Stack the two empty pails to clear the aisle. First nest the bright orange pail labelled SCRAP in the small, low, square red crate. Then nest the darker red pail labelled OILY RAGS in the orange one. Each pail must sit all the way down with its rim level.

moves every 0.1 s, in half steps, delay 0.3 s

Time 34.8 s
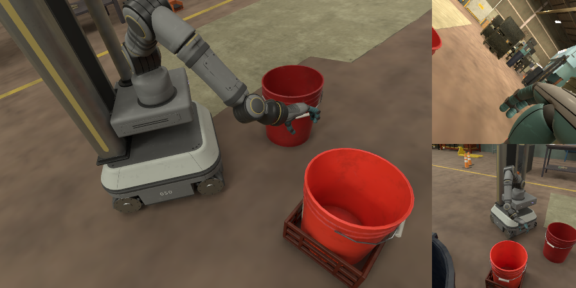C544 R546627389536592513588461527055t512506605i518573605m504573605e456540398

R515518647499460502500
R514520644499460502500
R516520645500462500500
R513518640500462500500
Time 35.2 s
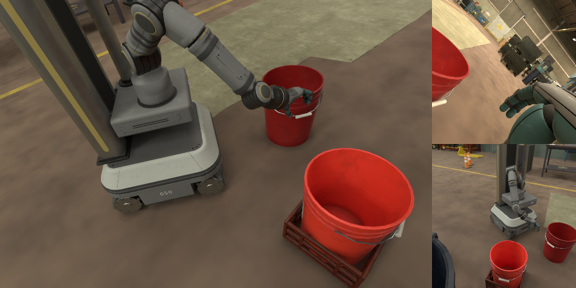C544 R548629411533592519581462544055t512506605i518573605m504573605e460540402

R514516632498464499500
R511514614498468499500
R509512592498472499500
R506508561500480500500
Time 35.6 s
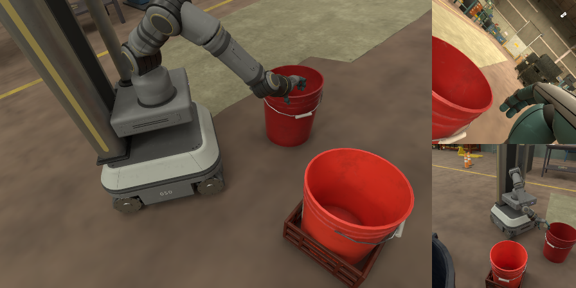C544 R550632436527593526569462562055t512506605i518573605m504573605e466542406

R502504537
R501502515
R500500506500498500500
hold
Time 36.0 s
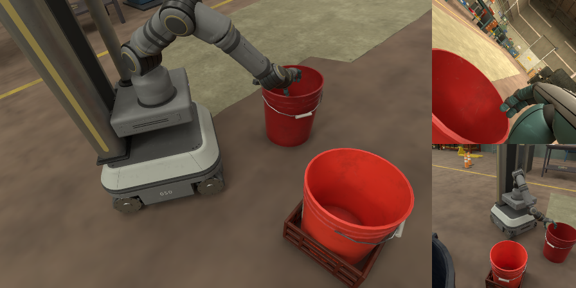C544 R551634451523593529559463572055t512506605i518573605m504573605e472545410

R500500500
hold
hold
hold
hold
